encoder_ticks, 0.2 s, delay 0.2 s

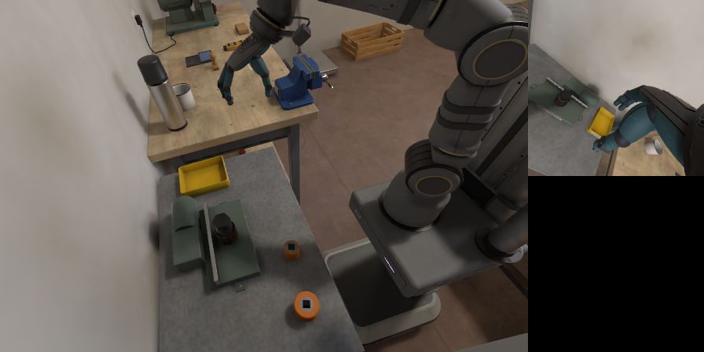R joints 34 -5 -3 83 18 70 -30, 411 -185 385, 0 0 -100, 99 -13 0, 67, tips 13 -1 105, 18 79 105, 3 79 105. Torso joints 510. Base. Camera 474 278 672, -9 -64 -76, -96 27 -11
2433,1988,2017,2994,2250,2843,1705,67,13,-1,105,18,79,105,3,79,105,510,0,0,2048

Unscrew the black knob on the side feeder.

2349,2051,2151,3048,2022,2675,2093,46,13,18,104,18,67,105,3,72,105,510,0,0,2048
